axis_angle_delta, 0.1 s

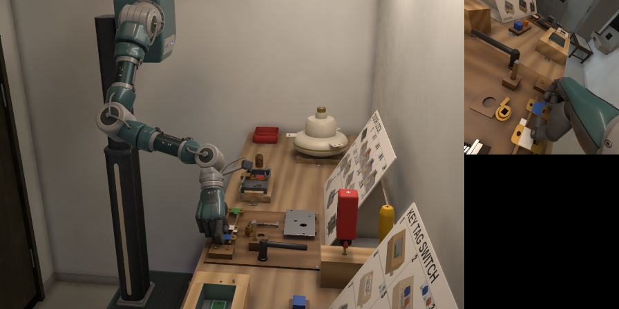R 395 -591 6, 19 -1 -98, 0 -100 1, 24, tips 17 20 106, 16 74 109, 6 44 74, -10 41 66, -21 39 59. Base. Camera 612 -1783 693, -15 93 -35, 99 15 -2

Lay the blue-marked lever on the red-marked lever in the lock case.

position: -0.1 0.0 -0.3; rotation: 0.97 0.22 -0.06 0.6; gripper: 1.6; thumb: 0.0 0.5 0.0; index: 0.1 -0.6 -0.1; middle: 0.0 0.0 0.0; ring: 0.0 0.0 0.0; little: -0.1 0.0 0.0
base: 0.0 0.0 0.0
